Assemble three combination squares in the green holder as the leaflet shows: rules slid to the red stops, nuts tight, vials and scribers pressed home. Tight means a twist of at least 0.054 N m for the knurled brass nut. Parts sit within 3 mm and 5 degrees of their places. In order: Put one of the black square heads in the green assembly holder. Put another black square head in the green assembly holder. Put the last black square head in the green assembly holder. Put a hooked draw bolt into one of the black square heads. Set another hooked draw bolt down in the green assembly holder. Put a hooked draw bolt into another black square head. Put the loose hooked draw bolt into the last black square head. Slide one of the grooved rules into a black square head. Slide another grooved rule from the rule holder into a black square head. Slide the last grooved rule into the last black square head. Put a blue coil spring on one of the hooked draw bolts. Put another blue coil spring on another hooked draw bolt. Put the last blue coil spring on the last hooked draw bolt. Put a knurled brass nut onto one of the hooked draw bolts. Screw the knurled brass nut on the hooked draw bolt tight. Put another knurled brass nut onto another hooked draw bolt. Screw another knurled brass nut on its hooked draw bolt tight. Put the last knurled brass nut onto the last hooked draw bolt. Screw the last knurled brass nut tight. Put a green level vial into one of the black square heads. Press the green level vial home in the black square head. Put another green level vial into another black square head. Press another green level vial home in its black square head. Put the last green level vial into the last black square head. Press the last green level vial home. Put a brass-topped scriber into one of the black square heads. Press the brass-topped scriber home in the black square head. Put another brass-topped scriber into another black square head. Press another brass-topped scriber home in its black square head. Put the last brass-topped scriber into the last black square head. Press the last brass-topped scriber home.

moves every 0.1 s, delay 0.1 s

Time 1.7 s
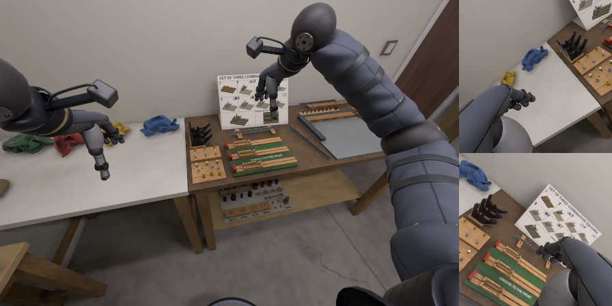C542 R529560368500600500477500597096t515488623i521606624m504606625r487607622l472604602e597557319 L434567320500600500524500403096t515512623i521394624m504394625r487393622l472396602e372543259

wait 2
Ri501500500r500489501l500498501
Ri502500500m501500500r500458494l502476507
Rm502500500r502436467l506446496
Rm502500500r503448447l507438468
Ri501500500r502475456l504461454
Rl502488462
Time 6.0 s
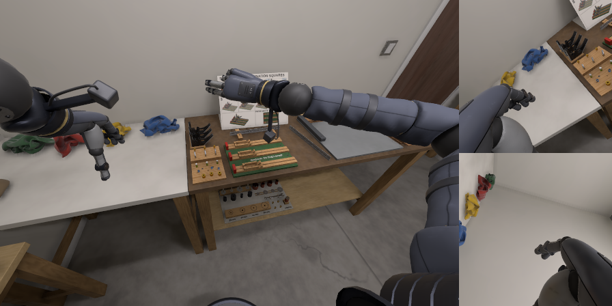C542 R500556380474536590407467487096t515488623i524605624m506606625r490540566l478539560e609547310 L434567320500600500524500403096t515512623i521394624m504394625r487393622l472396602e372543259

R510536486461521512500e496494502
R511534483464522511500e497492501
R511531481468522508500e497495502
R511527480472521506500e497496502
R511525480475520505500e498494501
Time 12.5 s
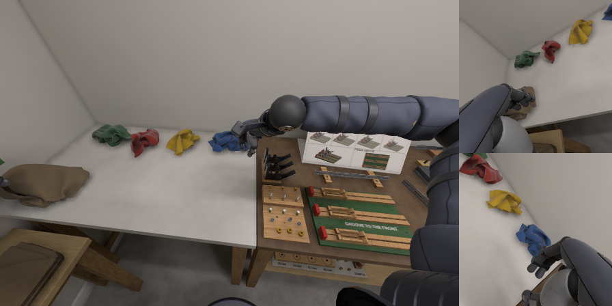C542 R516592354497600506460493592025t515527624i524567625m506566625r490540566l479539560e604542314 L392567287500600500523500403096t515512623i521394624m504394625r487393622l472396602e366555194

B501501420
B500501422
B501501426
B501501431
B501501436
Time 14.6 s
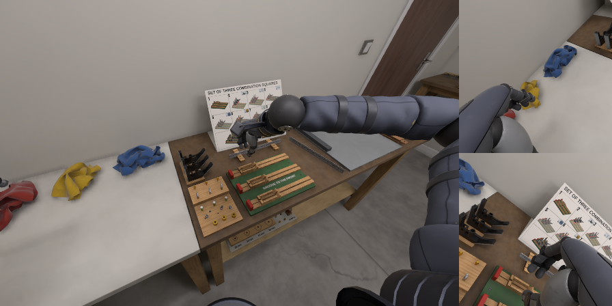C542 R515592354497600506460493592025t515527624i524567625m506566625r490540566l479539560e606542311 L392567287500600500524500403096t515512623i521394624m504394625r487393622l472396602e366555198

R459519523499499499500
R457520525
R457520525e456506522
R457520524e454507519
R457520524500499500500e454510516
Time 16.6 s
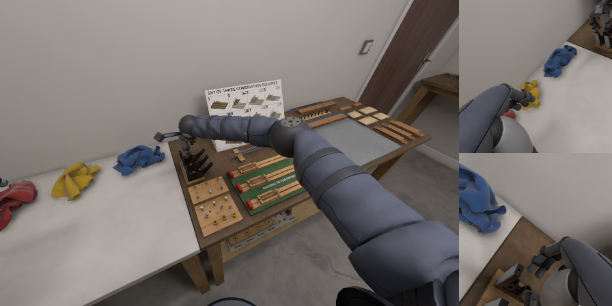C542 R455624389499600504458496591025t515527624i524567625m506566625r490540566l479539560e537561329 L392567287500600500524500403096t515512623i521394624m504394625r487393622l472396602e366555198

R501524500e496511498
R501525500e495510498
R500522500
R500517499499500500500
R500508500
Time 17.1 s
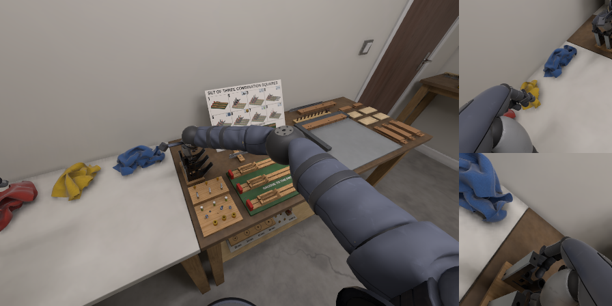C542 R455636389499600503458496591025t515527624i524567625m506566625r490540566l479539560e535567328 L392567287500600500524500403096t515512623i521394624m504394625r487393622l472396602e366555198

hold
hold
hold
R501500500t500506500i500495500m500495500
hold
Ri500495500m500495500
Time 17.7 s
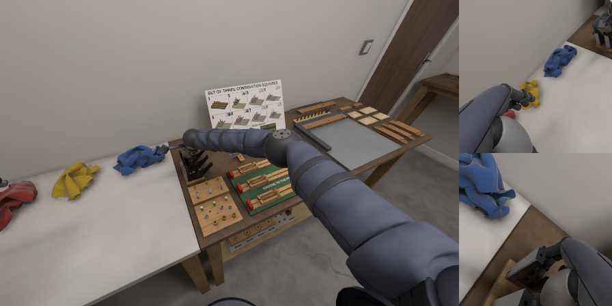C542 R455638389499600503458497591020t515529625i524564625m506564626r490540566l479539560e534568328 L392567287500600500524500403096t515512623i521394624m504394625r487393622l472396602e366555198

R500500500t500500499i500495500m500495500
Rt500499500i500495500m500495500
Ri500497500m500499500
Rt500508498i499499499m500498498r500500499l500500499
Rt501515496i499498498m500497497r500500497l500500498
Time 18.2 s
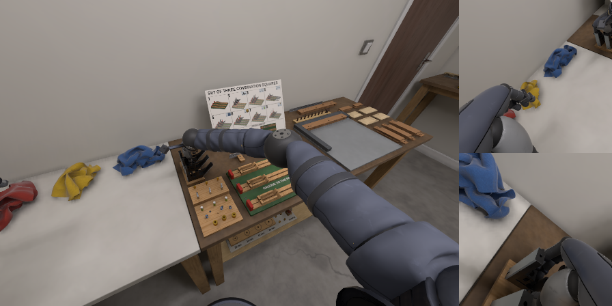C542 R455638389499600503458497591016t515528625i524559626m506559626r490540566l479539560e534568328 L392567287500600500523500403096t515512623i521394624m504394625r487393622l472396602e366555198

Rt502518495i499495498m500494497l500500497
Rr500500497
R500493500t501514496i499493498r500500497l501501497
R501483500r500500497
R506469497r500500497l501501498
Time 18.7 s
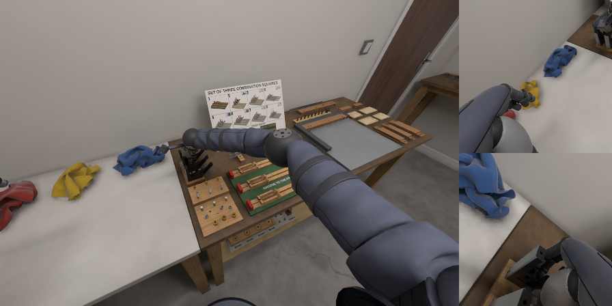C542 R455637389499600503458497591013t515532624i524560625m506560625r490540562l479540556e535568328 L392567287500600500524500403096t515512623i521394624m504394625r487393622l472396602e366555198

R516457491r500500497l500500498
R527456484e541469508
R538465478m499493497r500501497l500500498e549471505
R545476475e555478501
R548485474e555485497
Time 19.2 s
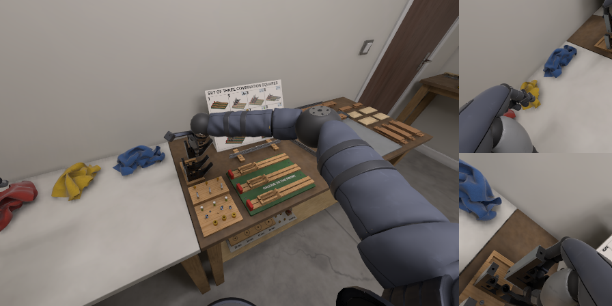C542 R468618381499600503458496591013t515532624i524560625m506560625r490541558l479540553e551555331 L392567287500600500523500403096t515512623i521394624m504394625r487393622l472396602e366555198

R549491472r499501499l500501499e555491493
R549495471e554493489
R549498472e551494486
R549501472r500501499l500501499
R549503472
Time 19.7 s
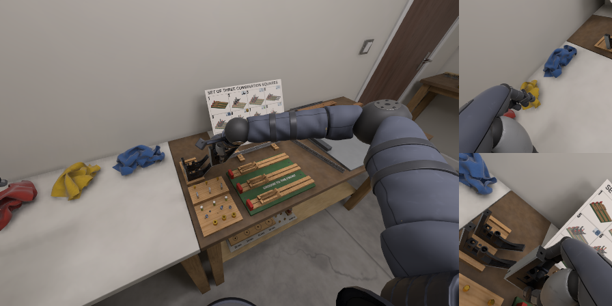C542 R494615366498600503458496591013t515532624i524560625m506560625r490542557l478541552e581550326 L392567287500600500524500403096t515512623i521394624m504394625r487393622l472396602e366555198

R550506472
R549507472
R548508472e545503468
R548510472
R548511473
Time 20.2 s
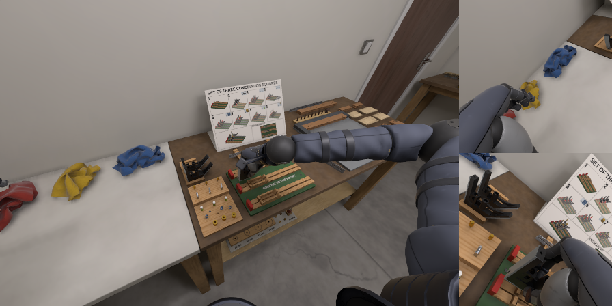C542 R521619351499600503458497591013t515532624i524560625m506560625r490542556l478542551e607553312 L392567287500600500523500403096t515512623i521394624m504394625r487393622l472396602e366555198

R543515475
R536519479
R524516486
R510507494
hold
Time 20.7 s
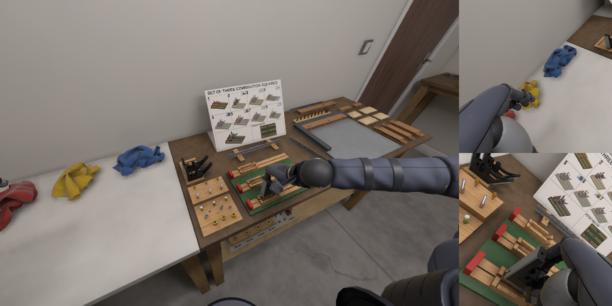C542 R539628341499600503458497591013t515532624i524560625m506560625r490542556l478542551e624557292 L392567287500600500524500403096t515512623i521394624m504394625r487393622l472396602e366555198

hold
hold
R500502499500499500500
R501506499501498501500
R501508499
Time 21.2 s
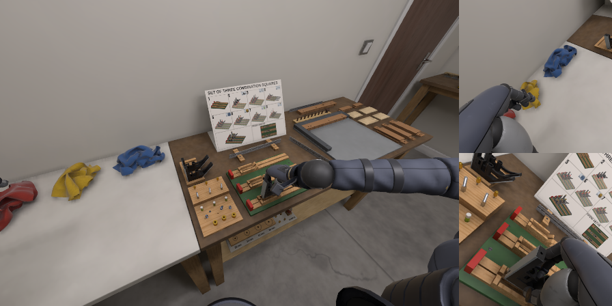C542 R539629341499600503457497590013t515532624i524560625m506560625r490542556l478542551e624558292 L392567287500600500524500403096t515512623i521394624m504394625r487393622l472396602e366555198

R500508499
R499506499
R500505500
R500505500
R500505500
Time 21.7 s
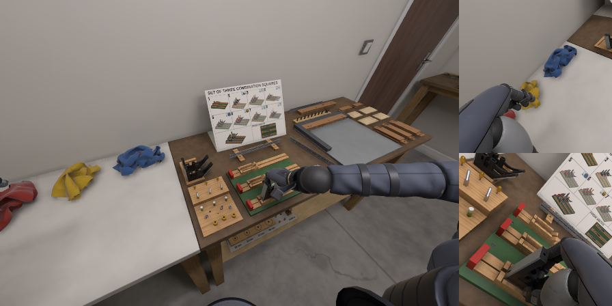C542 R540633340498600503456496590013t515532624i524560625m506560625r490542556l478542551e624559292 L392567287500600500523500403096t515512623i521394624m504394625r487393622l472396602e366555198

R500502500
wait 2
R500501500t501510497i499494498m500495498r500501500
Rt500503499i500498499m500498499r500501500
Rt500499500i500501500m500501500r500499500
Rt500498500i500502500m500502500r500499500
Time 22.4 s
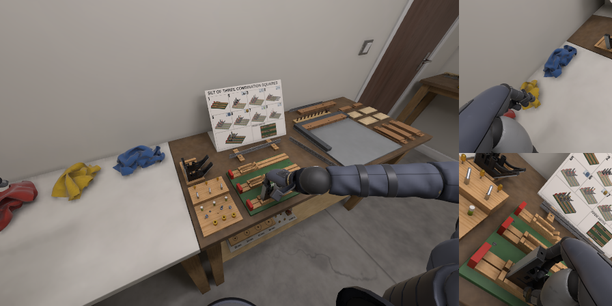C542 R540634341498600503456496590014t515532624i524561625m506560625r490543556l478542551e624559293 L392567287500600500523500403096t515512623i521394624m504394625r487393622l472396602e366555198

Rt500496500i500503500m500503500
Rt500496500i500504500m500504500
Rt500497500m500504500
Rm500504500
R500497500i500501500r500500501l500499501
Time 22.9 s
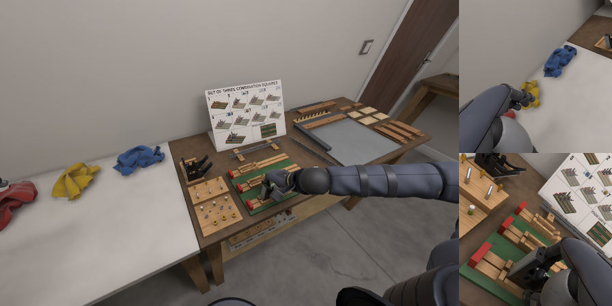C542 R540634341498600503456496590023t515527624i524565625m506565625r490542556l478542551e624560293 L392567287500600500524500403096t515512623i521394624m504394625r487393622l472396602e366555198

R500483500i500501500m500501500r500498503
R498466501r500499506l501498505
R494456503l501499503e501485499 Le500501500
R488453505r500500503l501499506e496483506
R479456510r500500502e488483518
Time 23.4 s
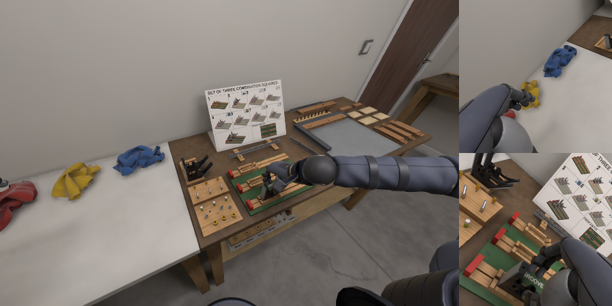C542 R538622341498600504457496590025t515526624i524567625m506567625r490541561l479540555e625556291 L392567287500600500524500403096t515512623i521394624m504394625r487393622l472396602e366555198

R471461514r500500502l500499504e479483528
R464469517r500500502l500500502e470481535
R459477519r500500502l500500501
R455484520500501500500r500500502
R454490521
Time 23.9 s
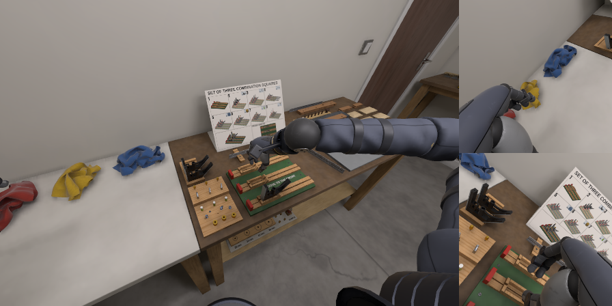C542 R522602349498600503456496590025t515526624i524567625m506567625r490540564l479539559e613546306 L392567287500600500524500403096t515512623i521394624m504394625r487393622l472396602e366555198

R454496521
R454500521e454494527
R454504521e452497524
R454507521e452502521
R454511521e452506518
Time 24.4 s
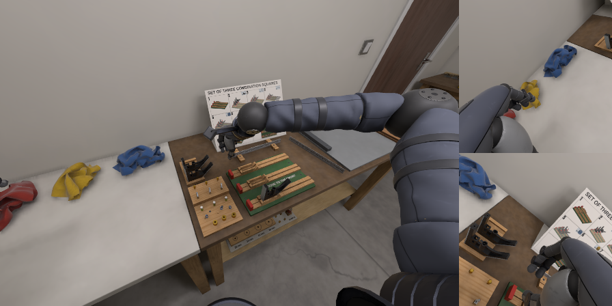C542 R497600360499600503457497590025t515526624i524567625m506567625r490540566l479539559e588542323 L392567287500600500524500403096t515512623i521394624m504394625r487393622l472396602e366555198

R455514521e454506514
R457517520500501500500
R458520519
R460525519
R464530518
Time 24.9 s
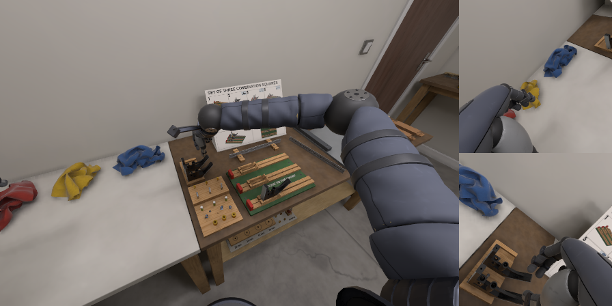C542 R472608371499600502458498591025t515526624i524567625m506567625r490540566l479539559e562547330 L392567287500600500524500403096t515512623i521394624m504394625r487393622l472396602e366555198

R474534513
R485535508e479519500
R495523504e491511499
hold
R501500500
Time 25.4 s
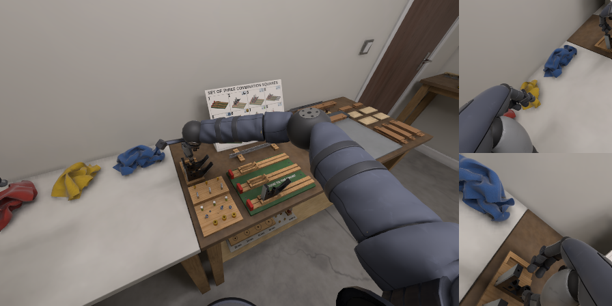C542 R460624377499600502458498591025t515526624i524567625m506567625r490540566l479539559e547557331 L392567287500600500524500403096t515512623i521394624m504394625r487393622l472396602e366555198

hold
R500502500
R500510500
R501518500
R501523500
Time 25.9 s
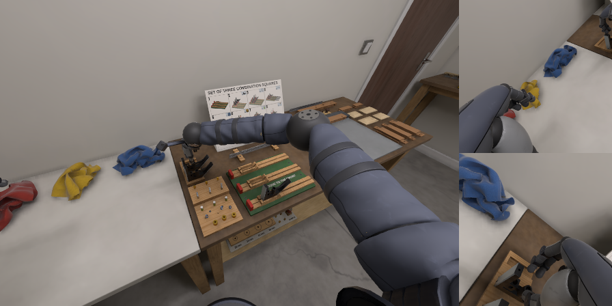C542 R460626378499600503458497591025t515526624i524567625m506567625r490540566l479539559e546558331 L392567287500600500523500403096t515512623i521394624m504394625r487393622l472396602e366555198

R501524500
R500522499
R500517499501500500500
R500509500
hold
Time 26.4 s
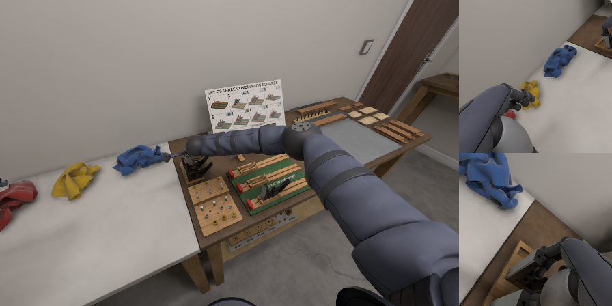C542 R460637377499600503458497591025t515526624i524567625m506567625r490540566l479539559e545565330 L392567287500600500524500403096t515512623i521394624m504394625r487393622l472396602e366555198

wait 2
Rt500505500i500495500m500495500
hold
Ri500495500m501495500
Rt500501500i500494500m501495500
Rt500499500i500495500m500495500
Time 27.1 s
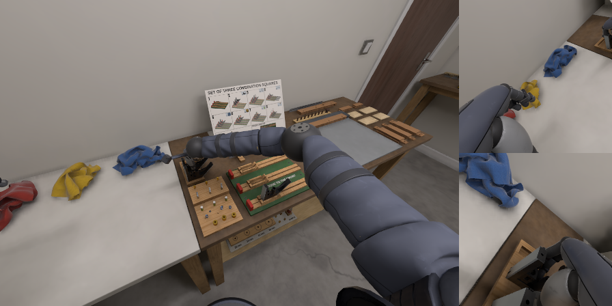C542 R460638377499600503458496591017t515530624i524562626m506562625r490540566l479539559e545566330 L392567287500600500524500403096t515512623i521394624m504394625r487393622l472396602e366555198

Ri500499500m500497500
Rt501507499i499498499m500498499
Rt501513497i499496498m500497498r500500497l500500498
Rt502517495i499493497m499495497l501500497
Rm499494497r500500497
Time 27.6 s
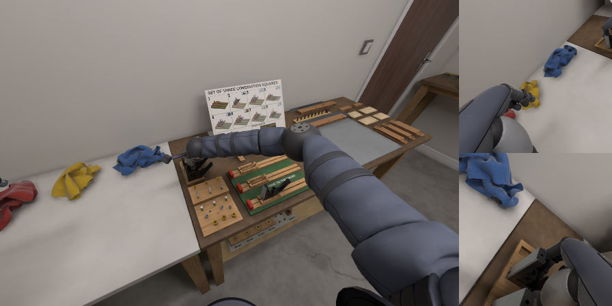C542 R460638377499600503458496591014t515531624i524560625m507560626r490540564l478539558e545566330 L392567287500600500524500403096t515512623i521394624m504394625r487393622l472396602e366555198

R500495500i499492498m499493497r500500497l501501497
R501485500t501515496r500500497e501489502
R504472500l500500498e509480502
R511461497r500500497l500500498e516475503
R521457494
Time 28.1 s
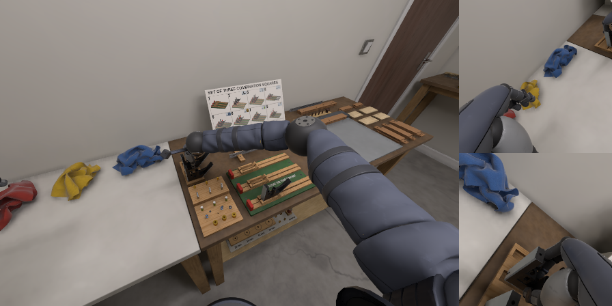C542 R461631377499600503458496591013t515531624i524559626m506560625r490540560l479540555e547562330 L392567287500600500524500403096t515512623i521394624m504394625r487393622l472396602e366555198

R532462491
R541472489r500501498l500501498
R546483488e547487495
R549491487e547491492
R549496487i498492497r499501499l500501499e549493488
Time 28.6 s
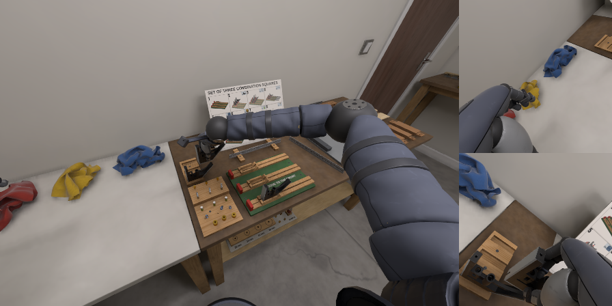C542 R481616372498600504458496591013t515531624i524559626m506560625r491541557l479541552e567551330 L392567287500600500523500403096t515512623i521394624m504394625r487393622l472396602e366555198

R549500487e546499486
R549504487e546502483
R549507487r500502499e545502480
R549509486e543504477
R547510487e543504474
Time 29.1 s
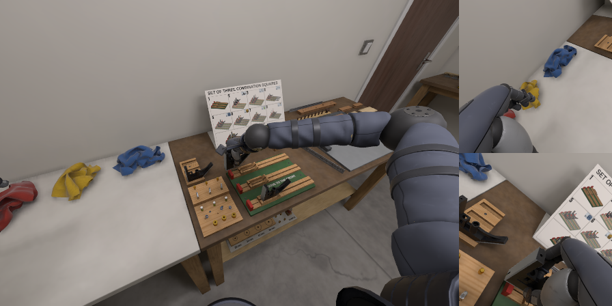C542 R508618365498600504458496591013t514531625i523559626m506560625r490543556l478542551e593551321 L392567287500600500523500403096t515512623i521394624m504394625r487393622l472396602e366555198

R547512487e539507472
R542516489e532508474
R534520491e526507478
R522516494
R509508497
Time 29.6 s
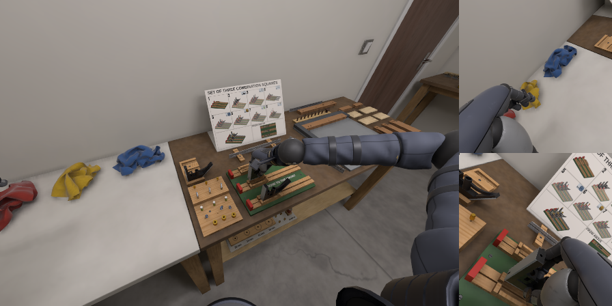C542 R530627359498600503458496591013t514531625i523559626m506560625r490543556l478542551e612555307 L392567287500600500523500403096t515512623i521394624m504394625r487393622l472396602e366555198

hold
hold
hold
hold
R501501500499501500500
R501504500
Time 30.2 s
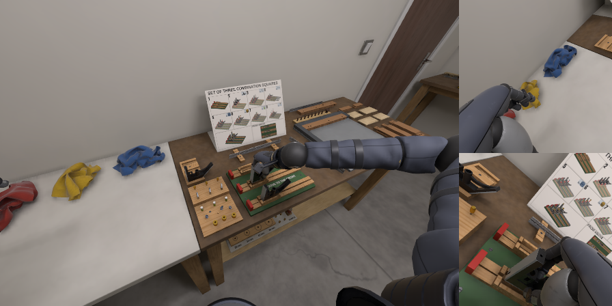C542 R531629359499600503458496591013t514531625i523559626m506560625r490543556l478542551e614556306 L392567287500600500523500403096t515512623i521394624m504394625r487393622l472396602e366555198

R500506500499501501500
R500507500
R500506500
R500505499
R500504500
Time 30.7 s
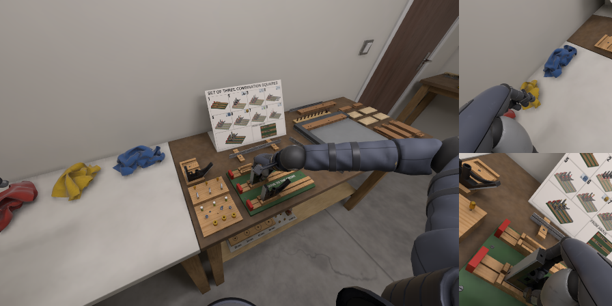C542 R531632359498600502459497591013t514531625i523559626m506560625r490543556l478542551e613557306 L392567287500600500524500403096t515512623i521394624m504394625r487393622l472396602e366555198

R500504500
hold
hold
hold
R500501499t501508498i500496499m500496499
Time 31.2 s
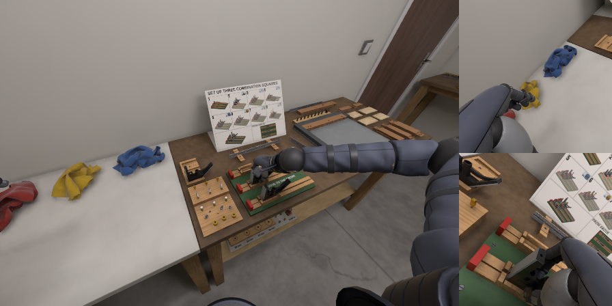C542 R531634359498600502459497591013t514531624i523559626m506560625r490543556l478542551e613558307 L392567287500600500523500403096t515512623i521394624m504394625r487393622l472396602e366555198

Rt501500500i500500501m500499500
Rt500498500i500501500m500501500
Rt500497500i499502499m500503499
R500501500t500497500i500504499m500504500
Rt500496500i500507500m500506500r500499502l500499501
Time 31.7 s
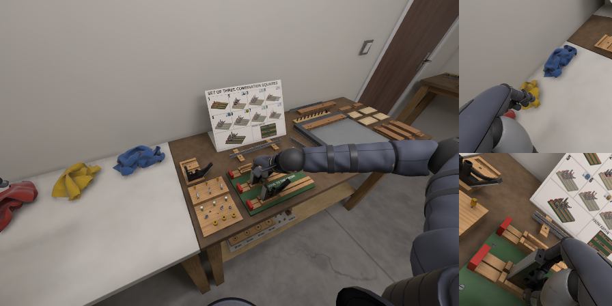C542 R531634359498600502459497591017t514529625i524561626m506561626r490543556l478542551e613558307 L392567287500600500523500403096t515512623i521394624m504394625r487393622l472396602e366555198

Rt500497500i500506500m500506500r500496504l500500503
Ri500503500m500506500r500499505l500499504
Rt501501500m500502500r500499503l501497504
Rr500500506l501498505
R500490500m500498500
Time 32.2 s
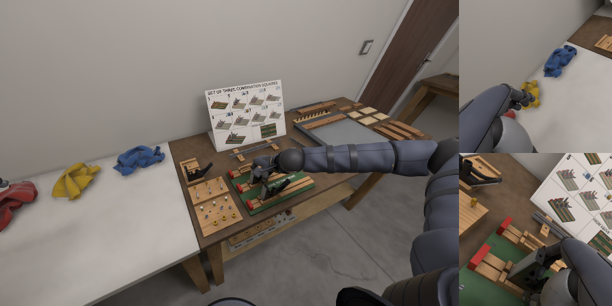C542 R531634359498600502459497591027t514526625i523567625m506568625r490541560l478540555e613558307 L392567287500600500524500403096t515512623i521394624m504394625r487393622l472396602e366555198

R500472500r500499504
R498456500r500500502l500500502
R495449500e503478496
R488448501500499499500
R480450503
